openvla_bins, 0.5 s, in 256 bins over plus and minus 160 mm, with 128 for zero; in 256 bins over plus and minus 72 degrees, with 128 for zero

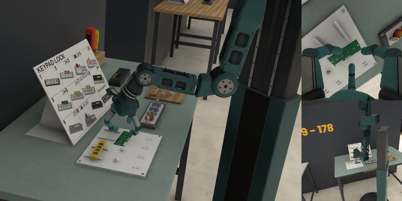R -91 103 1488, -2 78 62, 97 -13 18, 52, tips 0 -35 139, 30 17 139, -29 17 139. Base. Camera 744, 9 -91 -40

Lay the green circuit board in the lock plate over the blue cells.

127 136 132 128 128 128 90 128 128 128 128 128 128 128 128 128 128 128 128
